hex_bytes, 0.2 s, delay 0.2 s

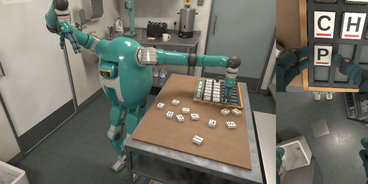R -393 292 1091, 0 100 0, 78 0 -62, 126, tips 0 -75 146, 12 74 147, -12 74 147. L 538 623 1068, -1 100 -1, 36 2 93, 37, tips 0 27 145, 12 -26 147, -12 -27 146. Base. Camera 679, -1 47 88, 100 2 0

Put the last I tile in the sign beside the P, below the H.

8008008008008008000008008008008008008008008008008376957967FC808AFB9E180080F801800800800800800800800800800
